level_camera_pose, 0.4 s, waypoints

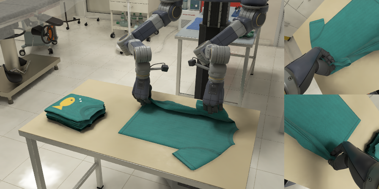R 24 689 1250, 24 79 56, -32 61 -72, 0, tips 14 41 123, 21 54 125, 4 54 124, -13 49 122, -28 51 109. L 272 642 1098, 21 84 49, 35 -54 77, 0, tips 16 -42 122, 22 -58 125, 4 -56 124, -12 -53 122, -28 -55 110. Base. Camera 729, -1 47 88, 100 1 0
R506672562524579556468561428000t500500500i500500500m500500500r500500500l500500500 L568661525521584549535446577000t500500500i500500500m500500500r500500500l500500500 B500500500

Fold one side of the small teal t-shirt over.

R506673562524579556468561428000t503519492i499488495m500496498 L568661524521584550534446577000t501484493i499511496m500503499
